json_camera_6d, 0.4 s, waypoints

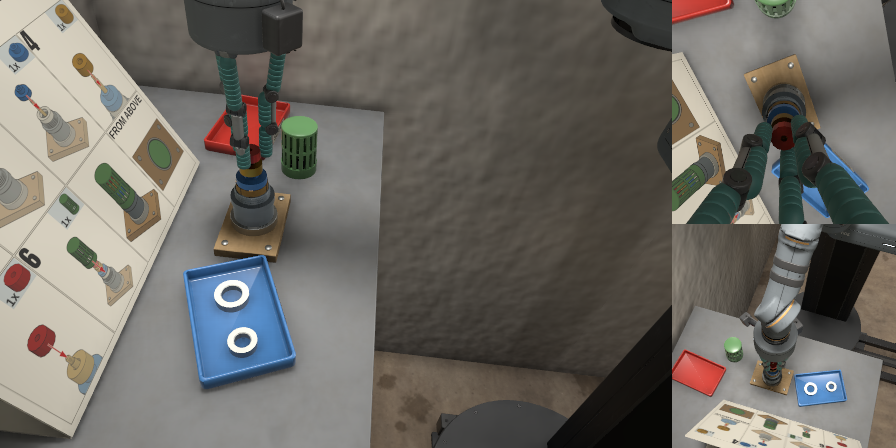R -102 -90 584, -7 71 70, 96 -16 25, 23. Base. Camera 485, 7 -71 -70
{"arm": {"position": [-0.102, -0.090, 0.584], "rotation": [-0.287, -0.686, 0.668, 0.956, -0.157, 0.249], "gripper": 0.023}, "base": [0.000, 0.000, 0.000]}

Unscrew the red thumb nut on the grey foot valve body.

{"arm": {"position": [-0.102, -0.090, 0.584], "rotation": [-0.830, -0.430, 0.356, 0.554, -0.558, 0.617], "gripper": 0.013}, "base": [0.000, 0.000, 0.000]}
